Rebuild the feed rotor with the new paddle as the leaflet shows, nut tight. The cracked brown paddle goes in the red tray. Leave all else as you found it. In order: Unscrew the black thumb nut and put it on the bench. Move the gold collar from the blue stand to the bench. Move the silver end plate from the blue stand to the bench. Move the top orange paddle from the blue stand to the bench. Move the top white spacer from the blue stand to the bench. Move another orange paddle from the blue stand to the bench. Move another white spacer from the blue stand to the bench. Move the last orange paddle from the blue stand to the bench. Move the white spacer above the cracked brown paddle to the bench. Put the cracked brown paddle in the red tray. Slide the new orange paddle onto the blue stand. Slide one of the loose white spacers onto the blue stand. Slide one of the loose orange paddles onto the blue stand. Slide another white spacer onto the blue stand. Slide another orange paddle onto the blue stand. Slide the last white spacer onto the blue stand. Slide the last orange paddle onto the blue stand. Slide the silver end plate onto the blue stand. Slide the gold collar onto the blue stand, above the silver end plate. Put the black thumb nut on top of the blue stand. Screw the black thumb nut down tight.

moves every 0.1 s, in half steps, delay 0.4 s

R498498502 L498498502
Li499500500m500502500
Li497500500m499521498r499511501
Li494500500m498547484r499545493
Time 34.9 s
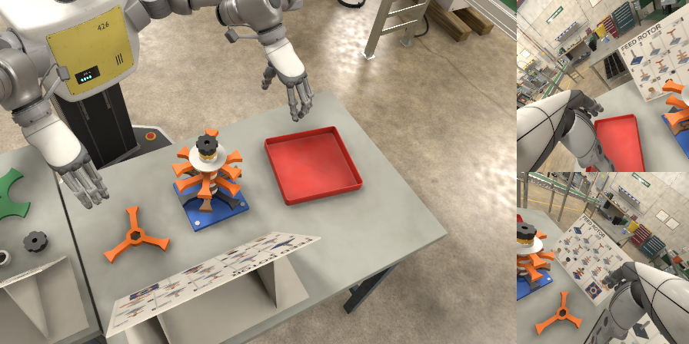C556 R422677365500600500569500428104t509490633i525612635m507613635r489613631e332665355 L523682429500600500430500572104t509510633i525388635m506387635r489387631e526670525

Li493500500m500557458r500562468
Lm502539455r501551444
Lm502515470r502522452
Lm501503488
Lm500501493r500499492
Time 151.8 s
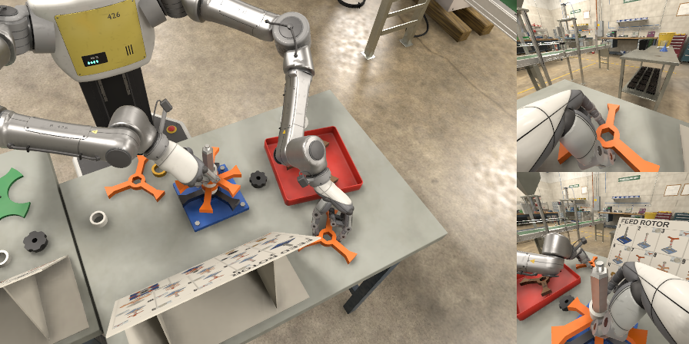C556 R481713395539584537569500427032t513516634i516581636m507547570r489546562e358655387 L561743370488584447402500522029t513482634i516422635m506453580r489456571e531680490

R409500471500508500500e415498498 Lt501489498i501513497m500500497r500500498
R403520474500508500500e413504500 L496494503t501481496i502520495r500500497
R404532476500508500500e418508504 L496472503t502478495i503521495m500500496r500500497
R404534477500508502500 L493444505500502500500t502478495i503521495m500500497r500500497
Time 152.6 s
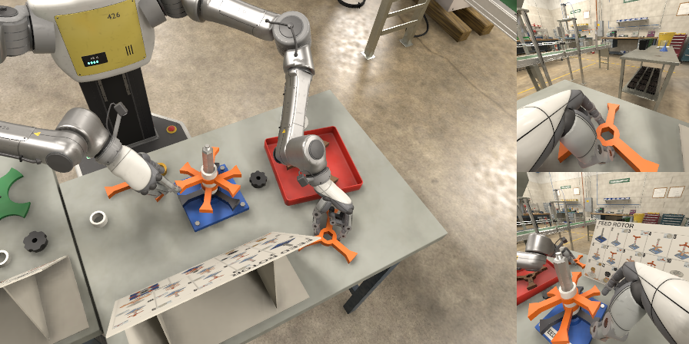C556 R453711384543584533562499422034t513516634i516586635m506547580r489543571e327653387 L561740370488584447402500522024t514478634i517423635m506453576r489456568e532677491

R408540477500510502500 L433434552500526500500t502479495m500500497r500499497e511456559
R408540479500510502500 L433436552500526502500t502479495m500500497r500499497e506456558
R408538477500510500500 L431434554502526502500t502479495m500499497
R410538479500508500500 L431434554502526502500t502479495r500499499
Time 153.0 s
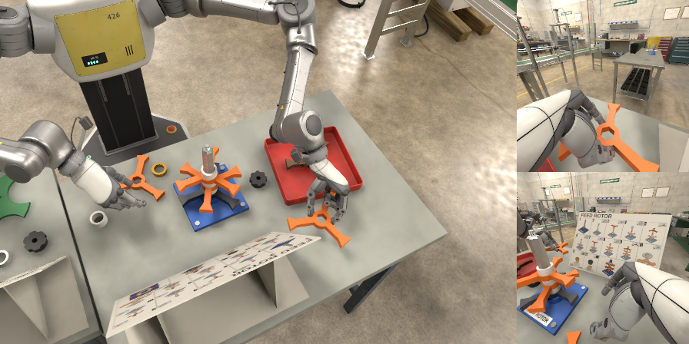C556 R432719379545584530557499418034t513516634i516586635m506547580r489543571e309656391 L551724378482584449406501533024t514478634i517423635m507453572r489456564e535665503

R427532484500506500500 L431434552500526502500t502479495m500499499
R450522489502506500500 L430436550500526502500t502479495
R475510496 L428436547502528502500t502479495
R492502499 L425436543502528502500t502479495
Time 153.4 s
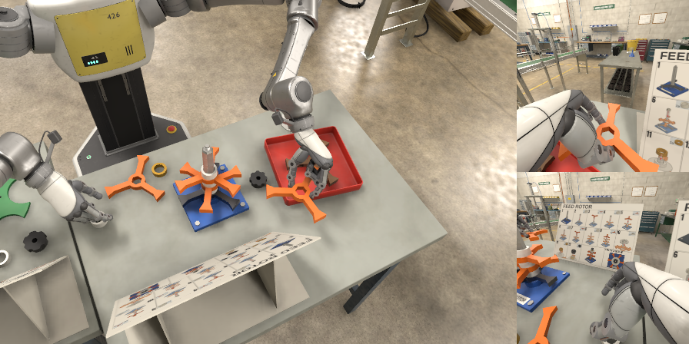C556 R413728373547584527550499413034t513516634i516586635m506547580r489543571e293660399 L536710389473584453413501550024t514478634i517423635m507452569r489454561e537656517

L420436534500528500500t502479495e489464522
L416438520500528500500t502479495
L409444501502530502500t502479495
L407454483502530502500t502479495
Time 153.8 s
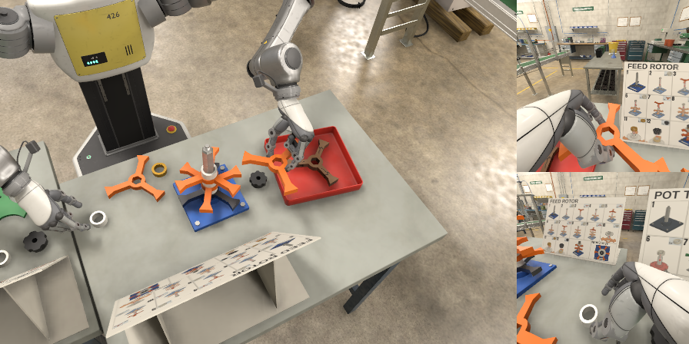C556 R403732371548584526547500412034t513516634i516586635m506547580r489543571e288661401 L520697400465584459425500566024t514478634i517423635m507452568r489454560e536649527

L409462469500526500500t502479495
L412470464500522500500t502479495e481478438
L428488478500516502500t502479495e485484454
L449504495t502479495
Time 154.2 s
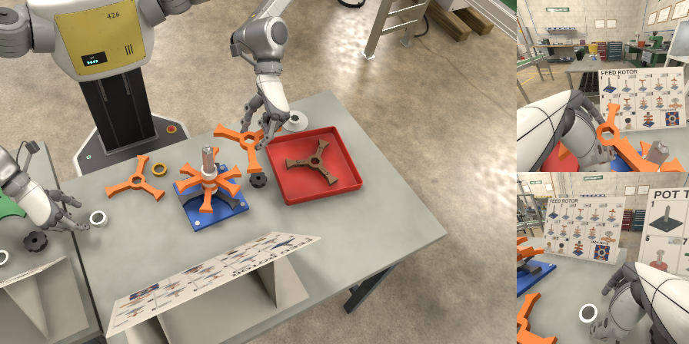C556 R403732371548584526547500412034t513516634i516586635m506547580r489543571e288661401 L501685402457584467440500580024t514478634i517423635m507452568r489454560e533643525

L475508506498502500500t502479495
Lt502479495
Lt502479495
L500498502500502502500t502479495
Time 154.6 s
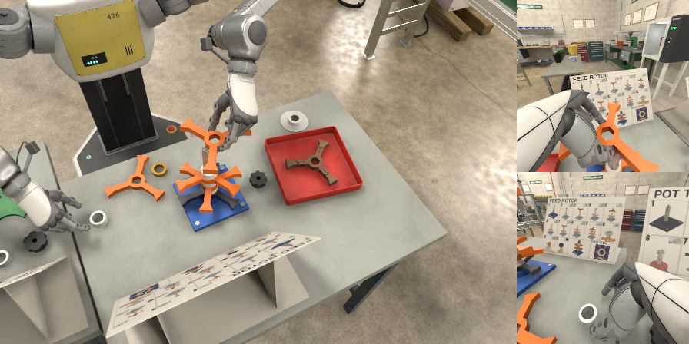C556 R403732371548584526547500412034t513516634i516586635m506547580r489543571e288661401 L483681396453584474452500588024t514478634i517423635m507452568r489454560e530640516

R500498502 Lt502479495
L500498502500500500500t502479495
Lt502479495
Lt502479495
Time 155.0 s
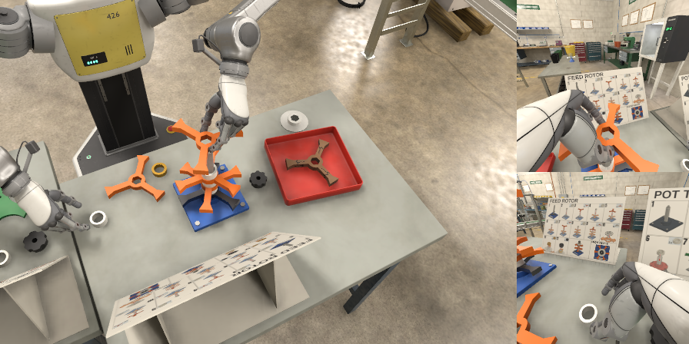C556 R403732371548584526547500412034t513516634i516586635m506547580r489543571e288661401 L482682397452584474452500588024t514478634i517423635m507452568r489454560e530640515

R501498504 L501498504t502479495
R503498504 L503498504t502479495
Lt503479495
Lt503479495
Lt503479495
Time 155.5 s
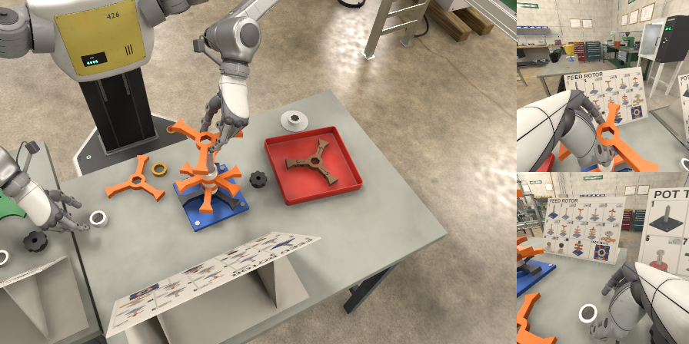C556 R403732371548584526547500412034t513516634i516586635m506547580r489543571e288661401 L482682397452584474453500588024t514478634i517423635m507452568r489454560e530640515

Lt503479495
R505506505 L501506504500498500500t503479495
R514520510 L503518504500496500500t503479495
R520530511 L503530504500496500500t503479495
R522534511 L500534502t503479495
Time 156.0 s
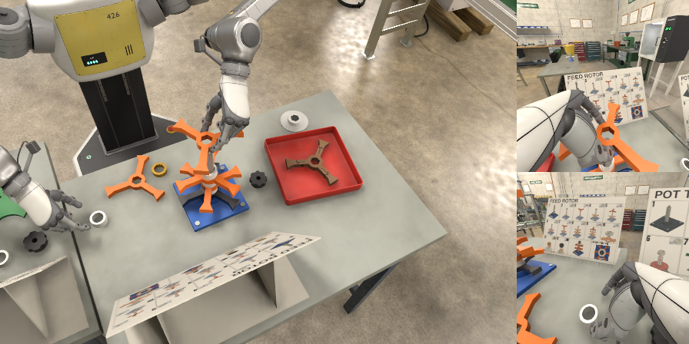C556 R404732371548584526547500412034t513516634i516586635m506547580r489543571e288661401 L483682397452584474452500588024t514478634i517423635m507452568r489454560e530640516

R518530512 L498544502t503479495
R516526512 L499558504t503479495
R511518508e520506487 L501570504e510536488
L500570502e510536486
